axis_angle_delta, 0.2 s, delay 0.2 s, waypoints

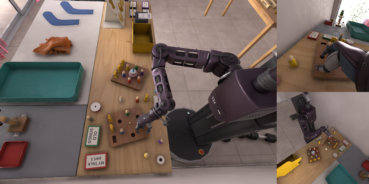R 484 51 78, 10 51 -86, 98 -17 1, 22, tips 13 16 104, 13 63 106, 6 37 60, -9 34 54, -18 33 48. Camera 554 181 775, -10 -46 -88, -99 14 4

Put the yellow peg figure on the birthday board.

position: -0.5 7.9 0.1; rotation: -0.20 0.07 0.98 9.6; thumb: 0.0 0.0 0.0; index: 0.0 0.0 0.0; middle: 0.0 0.0 0.1; ring: 0.0 0.0 0.2; little: 0.0 0.0 0.1
